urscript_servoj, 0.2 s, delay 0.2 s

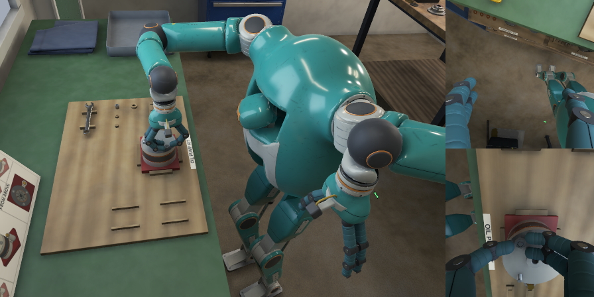R joints 79 50 -59 119 85 -97 94, 380 -105 90, 0 1 -100, 98 -18 0, 14, tips 0 -16 130, 12 15 130, -12 14 131. L joints 95 128 -61 134 -57 96 -59, 233 399 265, 1 0 -100, 0 -100 0, 126, tips 0 75 145, 12 -74 147, -12 -74 147. Torso joints 471. Base. Camera 602 619 822, -36 -62 -69, -90 43 7
servoj([1.3866, 0.8787, -1.0280, 2.0777, 1.4856, -1.6996, 1.6363]) # right
rq_move(228) # right
set_thumb([0.000, -0.016, 0.130]) # right
set_index([0.012, 0.015, 0.130]) # right
set_middle([-0.012, 0.014, 0.131]) # right
servoj([1.6533, 2.2399, -1.0641, 2.3307, -1.0021, 1.6808, -1.0217]) # left
rq_move(0) # left
set_thumb([0.000, 0.075, 0.145]) # left
set_index([0.012, -0.074, 0.147]) # left
set_middle([-0.012, -0.074, 0.147]) # left
set_torso([0.471])
set_base([0.000, 0.000, 0.0000])

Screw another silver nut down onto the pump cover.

servoj([1.4147, 0.8962, -1.0556, 2.0819, 1.5016, -1.6767, 0.7599]) # right
servoj([1.6573, 2.2434, -1.0597, 2.3309, -0.9985, 1.6837, -1.0221]) # left
set_torso([0.470])
set_base([0.000, 0.000, -0.0001])
